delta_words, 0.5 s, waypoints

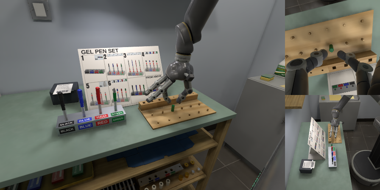R 153 314 574, -6 100 -1, -99 -6 -12, 23, tips 0 -24 176, 30 123 159, 0 22 178, -30 125 157. Camera 389, 1 46 89, 100 -3 0

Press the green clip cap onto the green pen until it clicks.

R left 1 down 13 away 1 tipaway 0 open 1t500500500i500502498m500500500r500500500
